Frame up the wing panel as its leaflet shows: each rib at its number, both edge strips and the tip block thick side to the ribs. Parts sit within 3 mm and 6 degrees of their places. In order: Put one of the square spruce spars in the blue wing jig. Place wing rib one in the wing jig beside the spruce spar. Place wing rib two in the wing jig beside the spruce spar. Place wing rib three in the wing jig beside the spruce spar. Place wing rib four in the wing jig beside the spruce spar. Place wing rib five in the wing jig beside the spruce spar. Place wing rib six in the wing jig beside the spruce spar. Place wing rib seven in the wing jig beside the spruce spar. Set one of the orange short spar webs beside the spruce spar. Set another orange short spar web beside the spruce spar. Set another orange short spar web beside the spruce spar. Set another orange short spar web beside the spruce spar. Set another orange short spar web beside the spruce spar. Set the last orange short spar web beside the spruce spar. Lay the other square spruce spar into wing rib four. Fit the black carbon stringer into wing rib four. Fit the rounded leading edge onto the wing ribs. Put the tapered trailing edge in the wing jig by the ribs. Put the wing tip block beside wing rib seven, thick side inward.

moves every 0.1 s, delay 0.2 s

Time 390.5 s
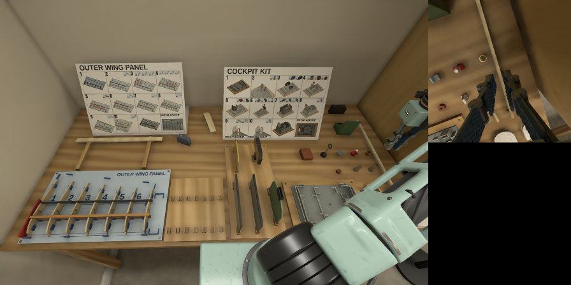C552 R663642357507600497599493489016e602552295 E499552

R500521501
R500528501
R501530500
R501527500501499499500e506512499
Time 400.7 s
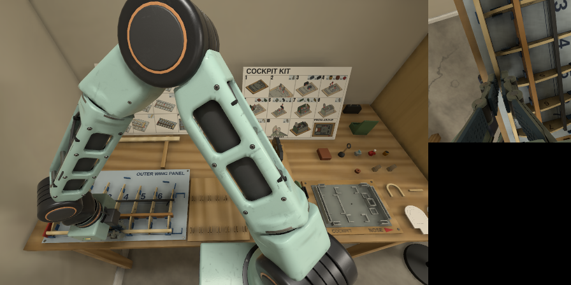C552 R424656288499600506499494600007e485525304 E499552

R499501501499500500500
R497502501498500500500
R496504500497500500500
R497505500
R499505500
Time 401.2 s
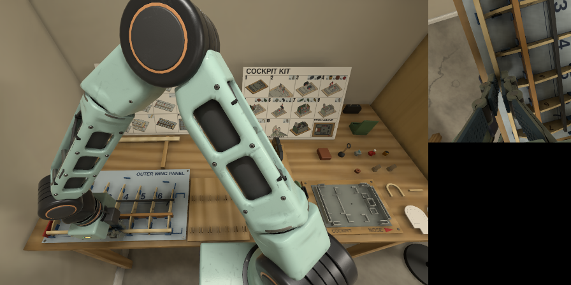C552 R423656289499600504500496600007e485526305 E499552

R500506500
R500507500
R500507500
R500506500
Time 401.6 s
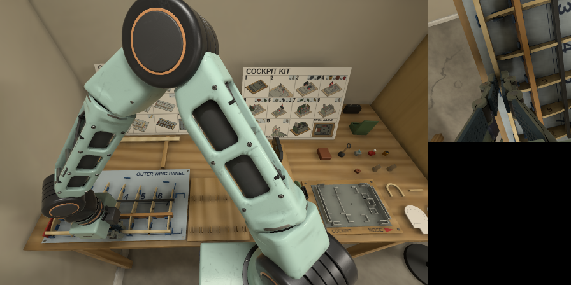C552 R422658289498600503499497600007e484528306 E499552

hold
hold
R500501500
hold
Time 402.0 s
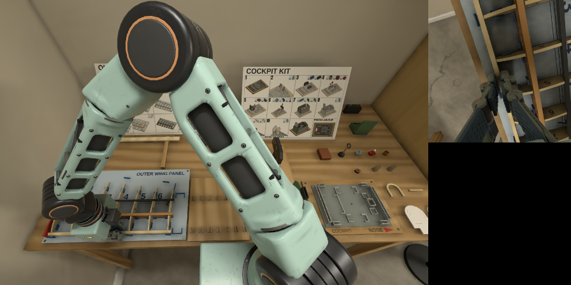C552 R422660289500600503499497600007e482529307 E499552

hold
R500502500
hold
hold
R500500500500500500500
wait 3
R500500500500500500514
R500500500500500500508
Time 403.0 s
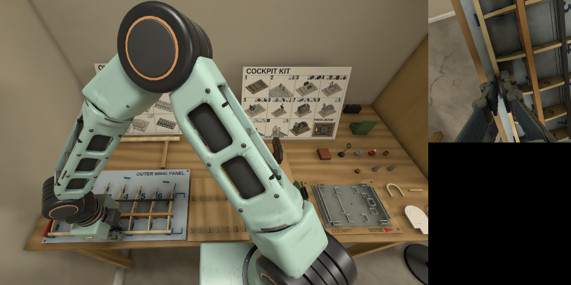C552 R422660289500600503499497600007e482529307 E499552

hold
hold
R500499500
R500495500500500501500
R500489501500500501517
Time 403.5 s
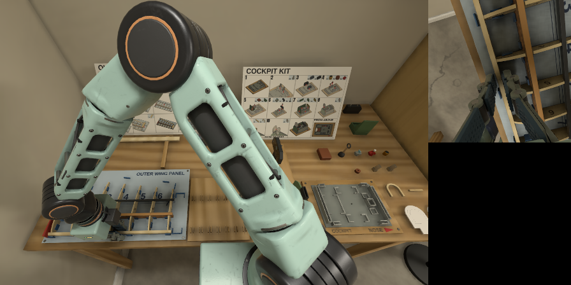C552 R422660289500600503499497600015e482529307 E499552

R500481503
R500475510
R499472525
R499475540499500500500
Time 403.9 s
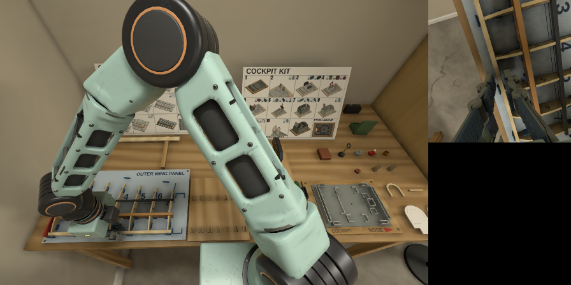C552 R423655289500600503499497600022e485526306 E499552

R499483549
R498490552e515510520
R498496554
R498498556
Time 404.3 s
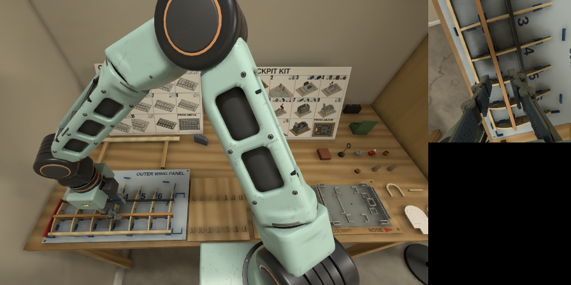C552 R422644305499600502499498600032e494524310 E499552

R498500555500500500500
R498500555
R498500555
R498500555e502522518
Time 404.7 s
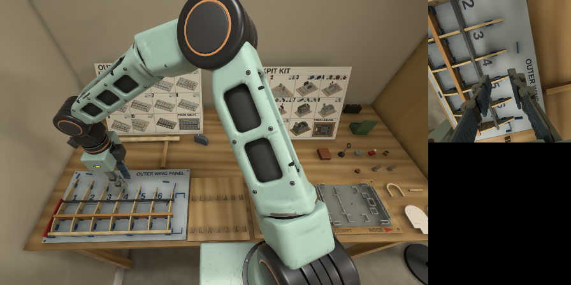C552 R422643329500600501499499600032e498531319 E499552

R498501555
R498501555500500500500
R498500554
R498500554
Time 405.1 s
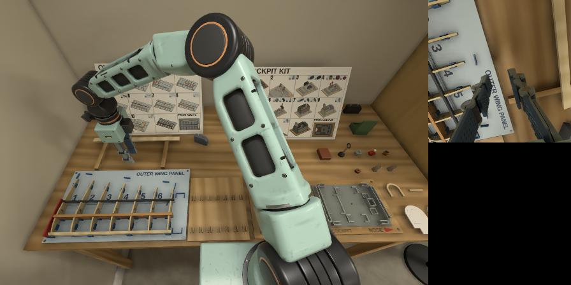C552 R422643350500600501499499600032e499541326 E499552

R498500549
R498500541
R498500530
R498500517
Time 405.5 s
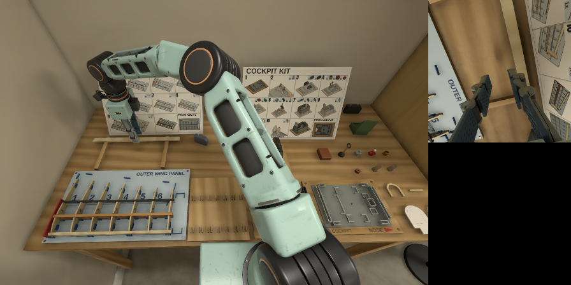C552 R421643376500600499499501600032e494553331 E499552

R499500508
hold
hold
hold
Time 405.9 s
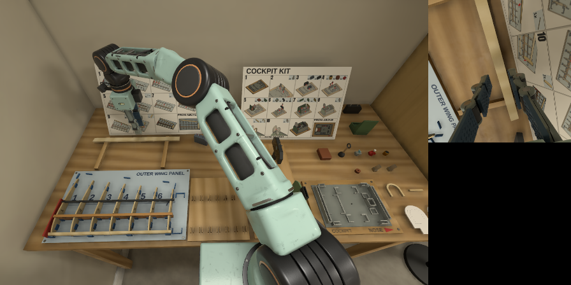C552 R421643385500600500499500600032e490560332 E499552

R499506500
R499513500
R498523500
R498529500
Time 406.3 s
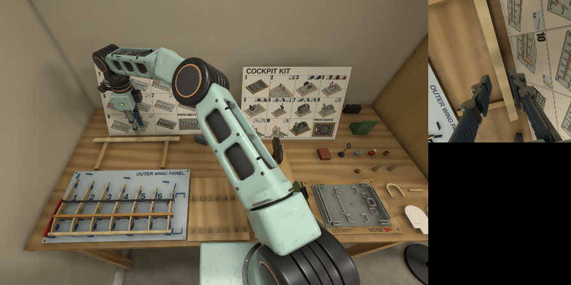C552 R421643385500600501499499600032e490560332 E499552

R499527500
R499522500500501501500
R500515500e502509504
R500511500
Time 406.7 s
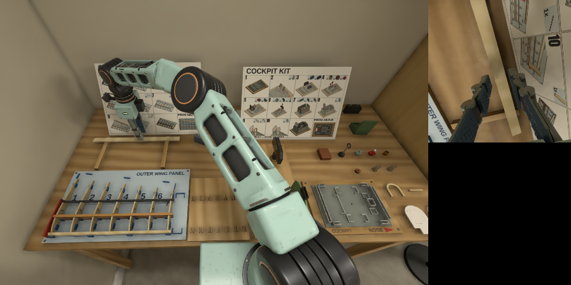C552 R421654385500600500499500600032e488565333 E499552

R500505500
hold
hold
R500500500500500500468
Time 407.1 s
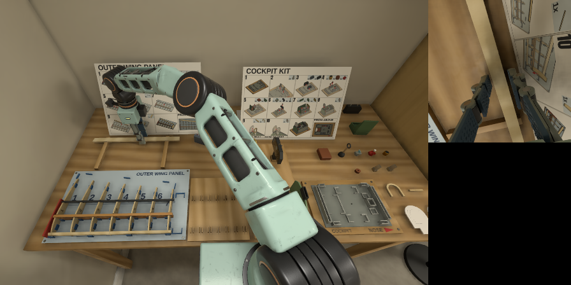C552 R420660385499600500500500600032e489568334 E499552

hold
hold
hold
hold
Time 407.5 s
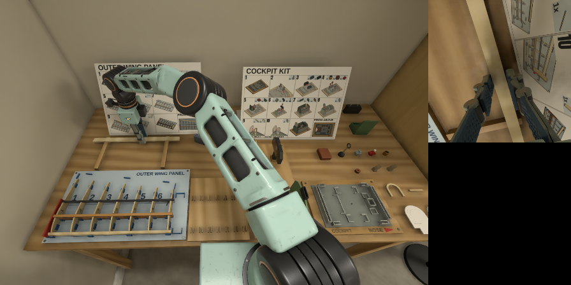C552 R420659385499600500500500600022e489568334 E499552

hold
hold
hold
R500494500
R500488498
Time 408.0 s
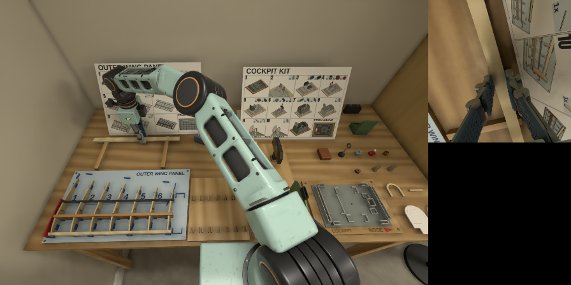C552 R420660385499600500500500600021e489568334 E499552

R501483491
R501481480500501500500
R502483466500503500500
R502488453499504500500
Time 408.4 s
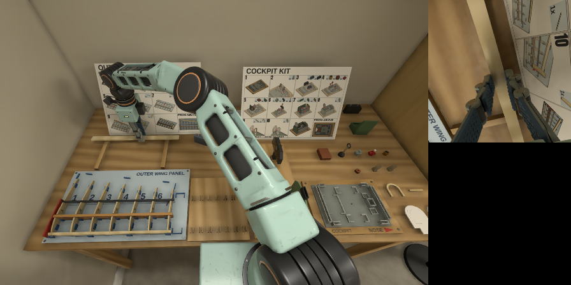C552 R420655383499600501500499600021e490564333 E499552

R502493446499504499500e512468491
R502496444499504499500
R502498444499504500500
R502499445499504500500
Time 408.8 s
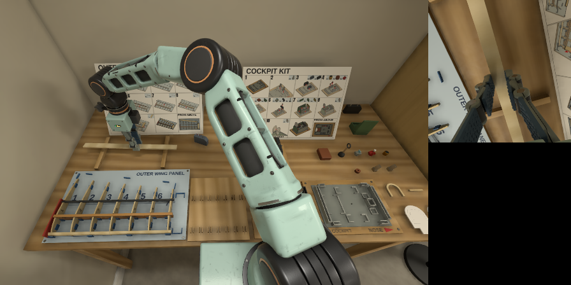C552 R421650365499600501505499600021e496549330 E499552

R501500452499503500500
R500502460498502500500
R501505474498502499500
R501509486e498502500
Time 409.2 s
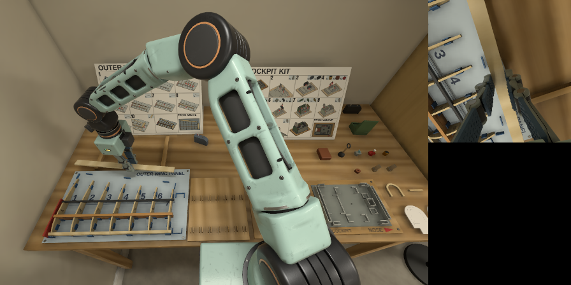C552 R421649342499600502511498599021e497537323 E499552

R500513495e498507504
R500513499e498507504
R499508500
hold
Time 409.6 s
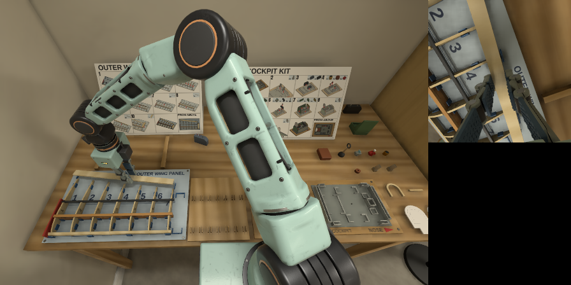C552 R421653334500600500513500599021e495537322 E499552

hold
hold
R501501501501500501500
R501503501
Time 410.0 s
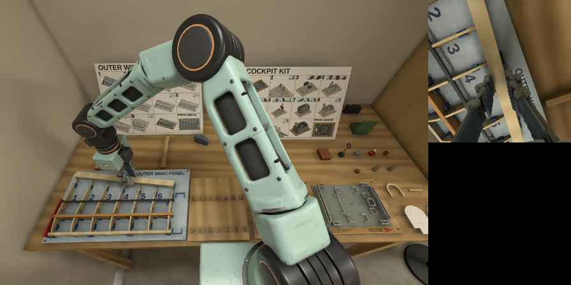C552 R421655334500600500512500599021e494539323 E499552

R500505500
R499506500500501500500
R500506500
R500505500
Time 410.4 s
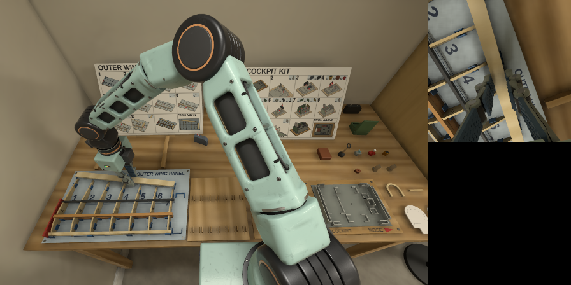C552 R421657334499600501513499599021e495538323 E499552

R500505500
R500506500
R500506500
R500505501
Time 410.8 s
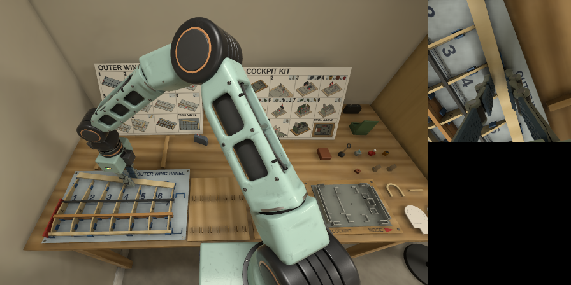C552 R421659334498600501513499599021e494540323 E499552

hold
hold
R500502501501500500514
R500502501500500500508
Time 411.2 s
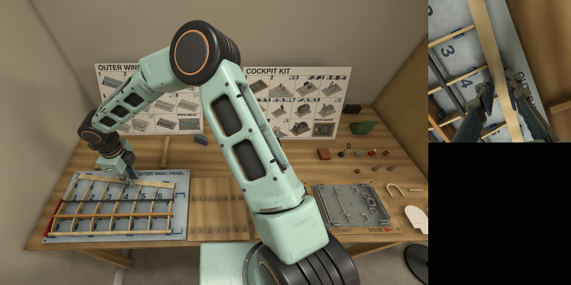C552 R421660334499600501513499599021e493541324 E499552

hold
hold
R500501499
R500496499
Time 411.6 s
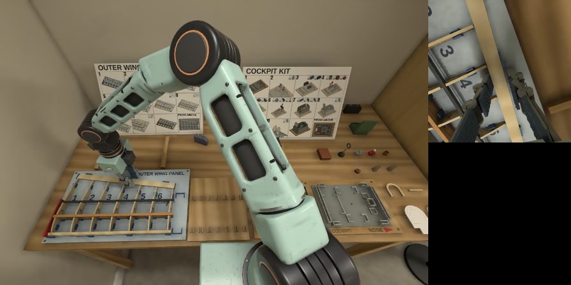C552 R421660335499600501513499599028e493541324 E499552

R500488500500500500509
R500477500
R501468501500501500500
R504458503500502500500
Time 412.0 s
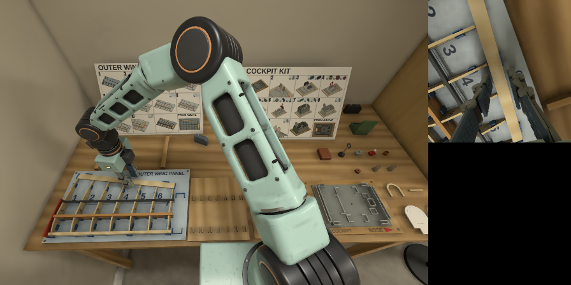C552 R421657334499600501513499599034e494539323 E499552

R510452508500504500500e521477491
R518453515500506500500e526478492
R526460523500509500500e527480492
R532472529500512499500e527484494
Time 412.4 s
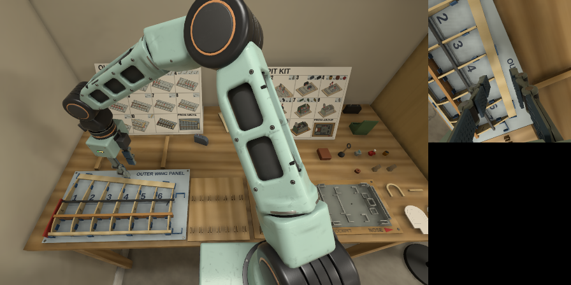C552 R424638337499600501517499599038e500530319 E499552

R538482534501514499500e526488496
R541491537501515499500e525492499
R542496537501516499500
R542499537500516499500
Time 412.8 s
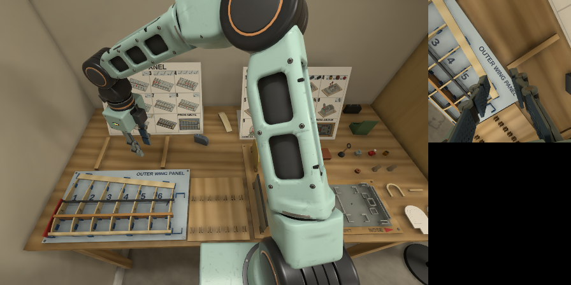C552 R439626350500600503535498594038e512522316 E499552

R542500536500515499500
R541501537501515499500
R541500537501516499500
R541500536501516499500
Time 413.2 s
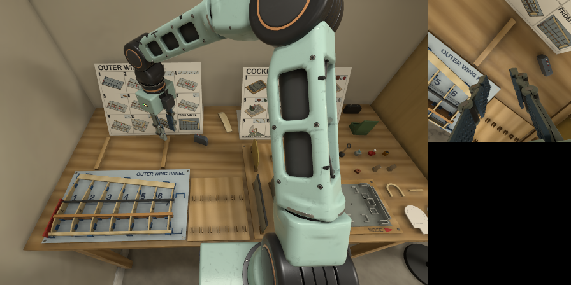C552 R456626364501600503554497584038e522521316 E499552

R542500537501515499500
R541501537501515499500e515508509
R541501537501516499500e514510510
R542501537501516499500e511511510
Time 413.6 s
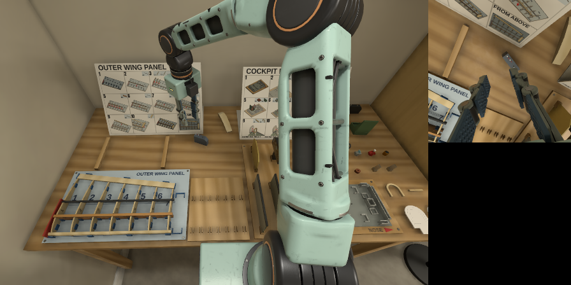C552 R477626382503600503574496567038e528523318 E499552

R541503536501515499500e510513511
R541507536501515498500e509517514
R539513535501514499500
R535524532501513499500
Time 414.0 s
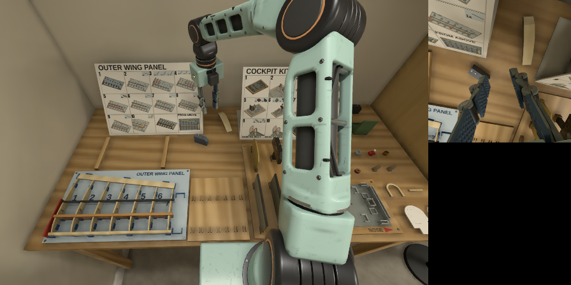C552 R495627398504600503588495548038e534528323 E499552

R529534527501511499500
R517540516501507499500
R507539507
R502529501
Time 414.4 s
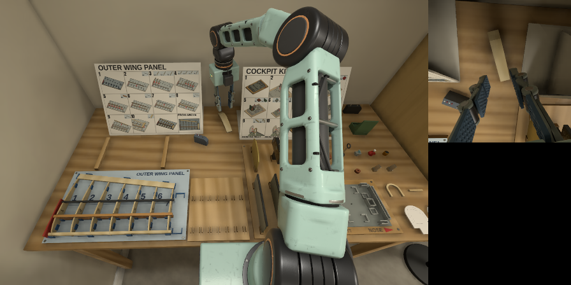C552 R509639410506600502595494531038e537539331 E499552

R499518500
R499508500
R500502500
hold
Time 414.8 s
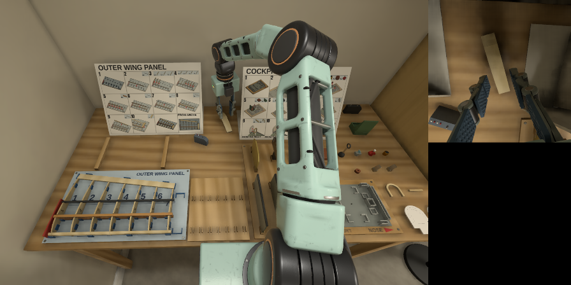C552 R510650411506600502595493530038e536545335 E499552

hold
R500503500
R500508500500501500500
R500514500
R500516501
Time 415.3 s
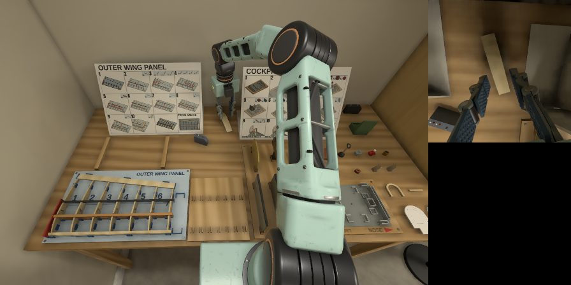C552 R510650411506600503595493530038e536545335 E499552

R499516501
R499513500
R500510499
R500507500
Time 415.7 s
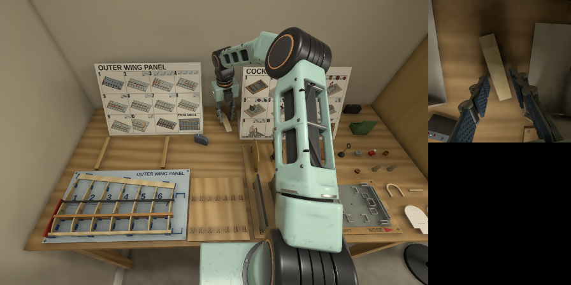C552 R510657411506600503595493529038e536549337 E499552

hold
R500501500
R500500500500500500462
hold
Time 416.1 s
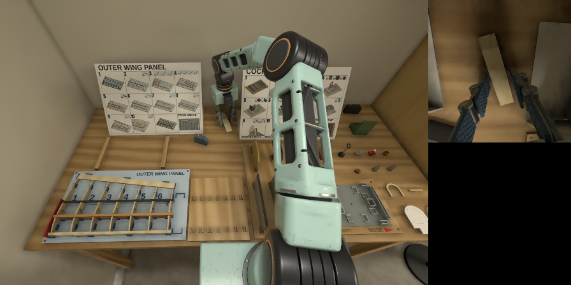C552 R510660411507600503595493529038e536551337 E499552

hold
hold
hold
hold
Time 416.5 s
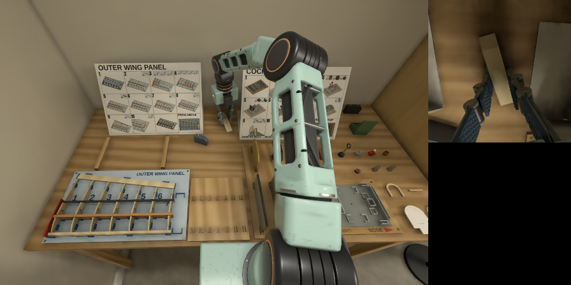C552 R510660411507600503595493529026e535551337 E499552

hold
hold
R500494499
R500487499
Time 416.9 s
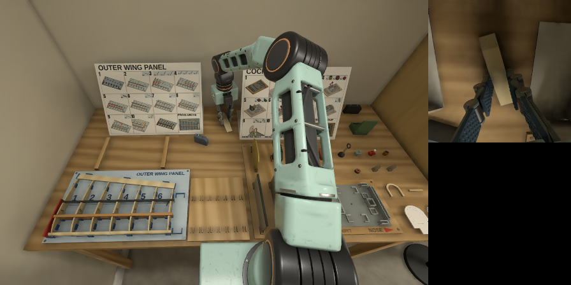C552 R510660411507600503595493529025e535551337 E499552

R500479497500498500500
R500473491500494500500e507481490
R500468480500488499500e511471482
R499466468500481499500
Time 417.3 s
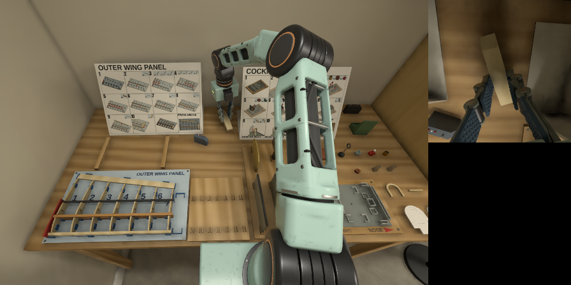C552 R510655411506600503595493530025e536547336 E499552

R498470458500475499500
R498476452499470499500
R498481448499468499500
R498484446499467500500
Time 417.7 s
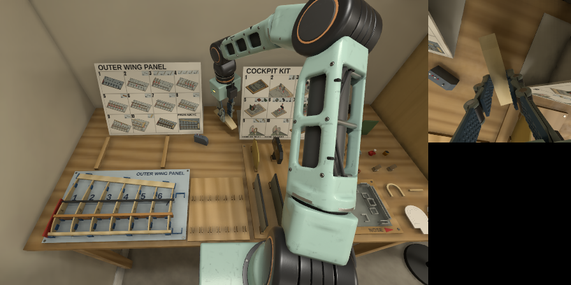C552 R509640395507600507580490559025e541531325 E499552

R497487446500467500500e514472463
R495489448500466499500e512475463
R492492450500465499500
R489496453501466500500
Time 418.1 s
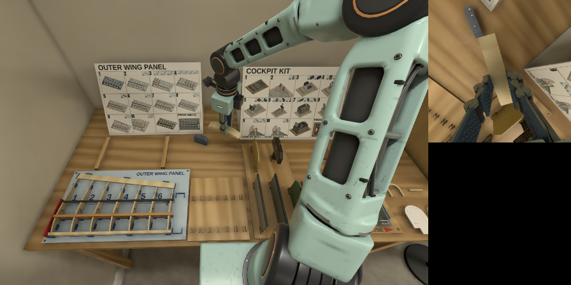C552 R508633372504599511541488590025e546516307 E499552

R484502459502467500500
R478507464502466500500
R472512470502467501500
R469515472502467502500
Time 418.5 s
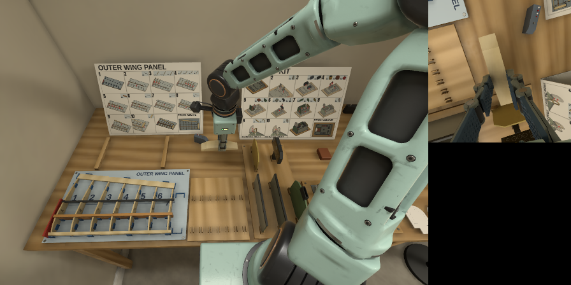C552 R502633353499599516491484598025e547507293 E499552

R469512470502466502500e504505509
R471508467501467501500e506505508
R473506464500466501500
R473504462500466501500
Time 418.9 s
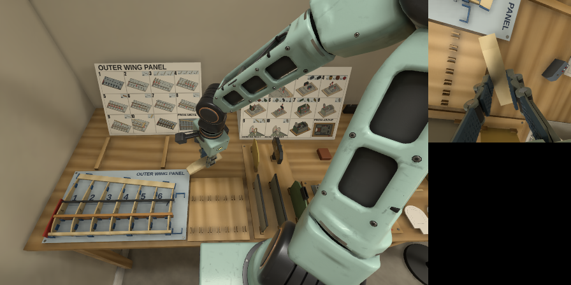C552 R489638339490598516444481581025e547507293 E499552

R475503462500467501500
R475504461499466501500
R477507462499467500500
R478512464499469500500
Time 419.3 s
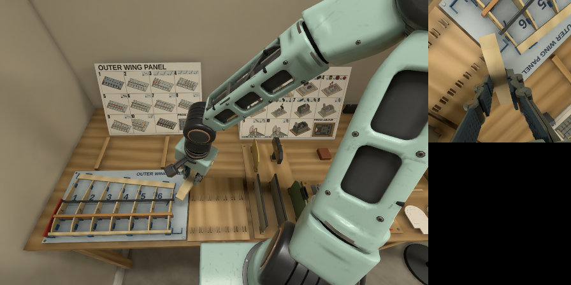C552 R478640325484598511414480548025e549509297 E499552

R483519473499477500500
R488525482499484501500
R494523491500492501500
R498516497
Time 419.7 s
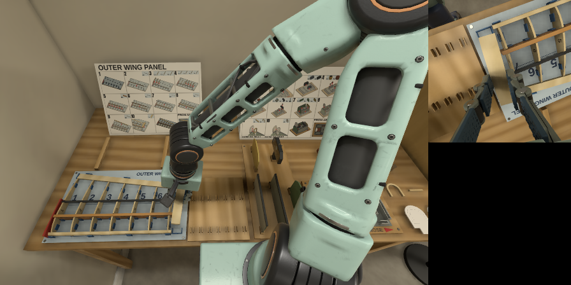C552 R468647309481598501402481503025e544515307 E499552

R500507499
hold
hold
hold
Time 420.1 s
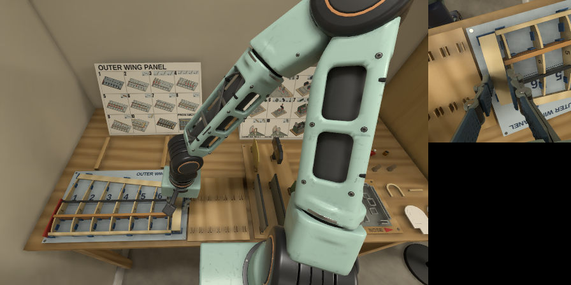C552 R467653308481598501402481499025e537517312 E499552

hold
R500503500
R501505500
R501506500
R500505499
R500505499
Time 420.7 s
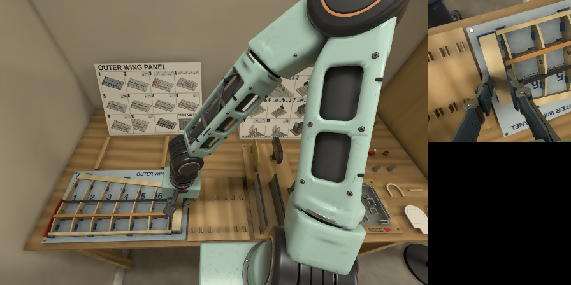C552 R467654308481598501402481499025e536517312 E499552

R500506500
R500506500
R500505500
R500504500
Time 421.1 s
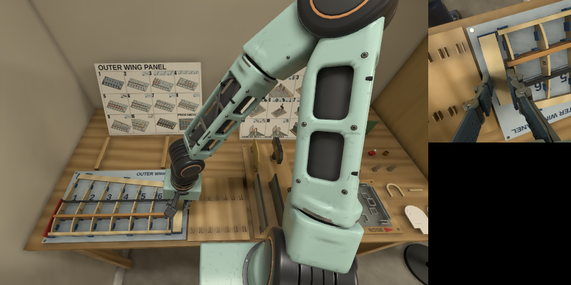C552 R467656308481598501402481499025e534518313 E499552

hold
hold
hold
R501502500
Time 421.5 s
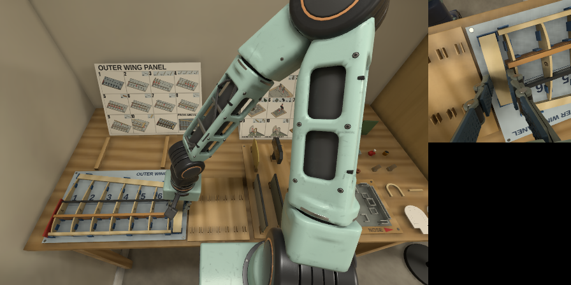C552 R467657308481598501402481499025e532518314 E499552

hold
R501502500500500500514
R501502500500500500504
hold
R501495500
R502490500
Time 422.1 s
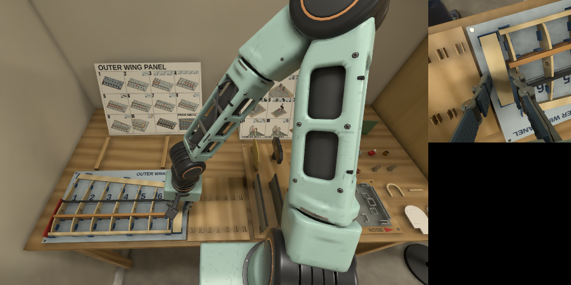C552 R467658308480598501402480499031e533518314 E499552

R502484501
R502478501500501498540
R504468501500501494540e521493487
R504460501500500491540e520493487
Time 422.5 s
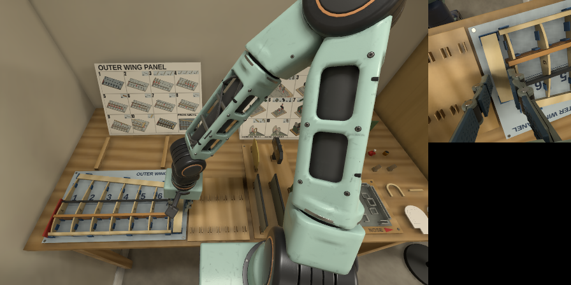C552 R468654308480598501402480499029e536516311 E499552

R504458500500499490540e513494488
R503464499499499490531e506495491
R502474500499500492500
R502485500499500495500
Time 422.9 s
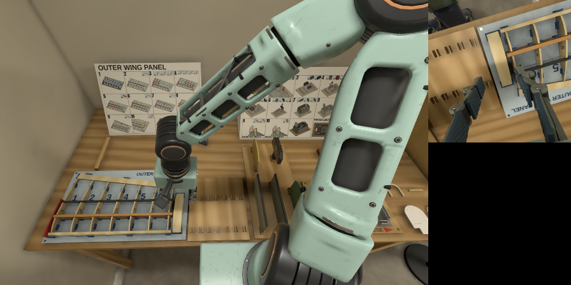C552 R470638308492600502400492500063e544513305 E499552

R501493500
hold
hold
hold
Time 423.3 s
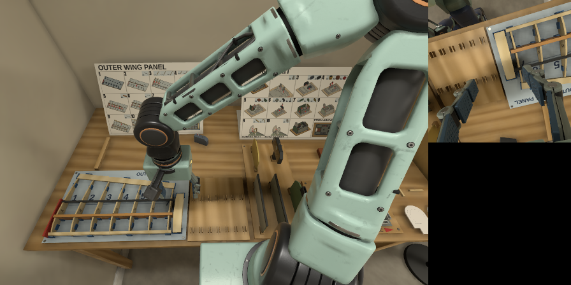C552 R471630307500600501400500500080e544512302 E499552

hold
hold
hold
hold
